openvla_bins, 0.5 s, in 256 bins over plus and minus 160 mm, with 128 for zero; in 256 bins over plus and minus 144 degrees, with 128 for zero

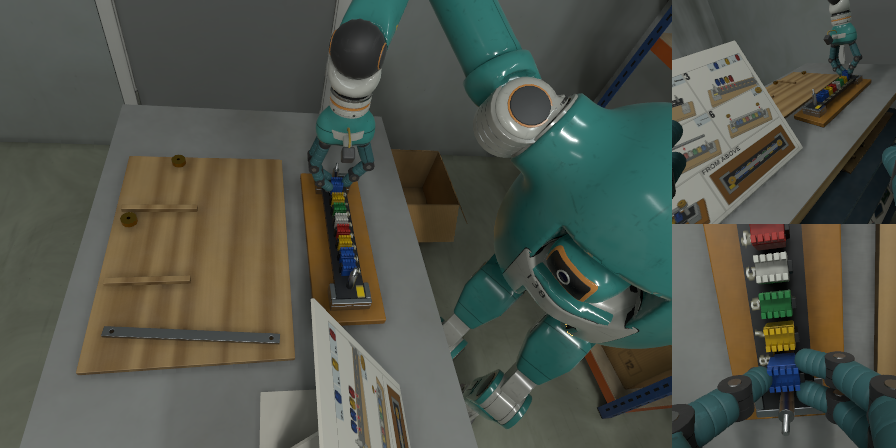R 3 -77 722, -11 64 76, -99 -2 -13, 15, tips 0 -17 145, 12 15 146, -12 16 146. L 327 244 347, -81 -40 42, 56 -36 75, 126, tips 0 75 145, 12 -74 147, -12 -74 147. Base. Camera 1439, 15 -61 -78

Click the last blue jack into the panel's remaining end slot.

127 132 133 128 128 128 0 128 128 128 128 127 127 128 128 128 128 128 128 128 128 128 255 128 128 128 128 128 128 128 128 128 128 128 128
